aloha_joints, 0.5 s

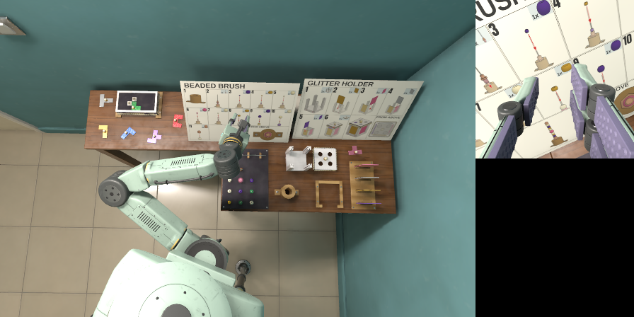R joints -78 99 61 136 -72 -85 127, 697 72 232, 74 12 -66, -2 -98 -20, 30. Torso joints 606. Base. Camera 385 -29 1296, 17 5 -98, 37 -93 1
[-1.363, 1.733, 1.065, 2.368, -1.252, -1.487, 2.210, 0.25, 0.606, 0.000, 0.000, 0.000]

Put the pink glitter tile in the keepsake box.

[-1.367, 1.731, 1.062, 2.369, -1.253, -1.487, 2.212, 0.25, 0.606, 0.020, -0.076, -0.255]
